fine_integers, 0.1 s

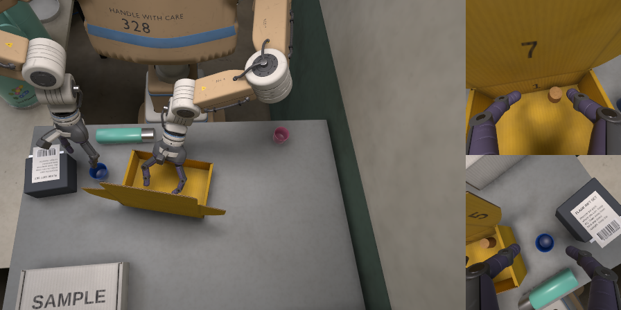R 385 -242 167, 31 -10 -95, -58 -81 -10, 68, tips 0 -43 146, 0 42 147. L 471 -31 119, 66 -30 -69, -38 -92 3, 68, tips 0 43 146, 0 -42 147. Base. Camera 690 76 960, -34 12 -93, 8 99 10
38515,-24176,16671,29387,-9806,5161,6765,0,-4269,14584,0,4155,14672,47115,-3139,11934,26841,-5096,11336,6787,0,4295,14637,0,-4152,14671,0,0,0

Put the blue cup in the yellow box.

37652,-23531,11963,28481,-13446,6351,6922,0,-4335,14583,0,4270,14668,45202,1665,12300,27858,-1654,9614,6976,0,4381,14634,0,-4290,14664,3,-4,-2
